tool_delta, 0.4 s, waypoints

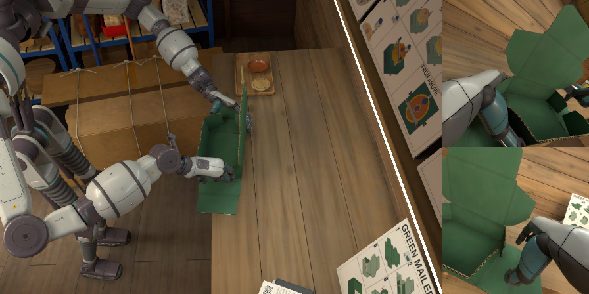R -77 1213 989, 17 96 24, 98 -15 -9, 49, tips 21 10 153, 22 105 155, 9 54 93. L -47 1246 1269, -6 49 -87, -100 0 7, 119, tips 21 32 141, 30 -147 142, 6 -148 143. Base. Camera 1278, -4 73 68, 100 5 0

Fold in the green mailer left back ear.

R519498504497500502501t500499500i500500500m500500500 L500500500500500500500t501500501i500503501 B500500500
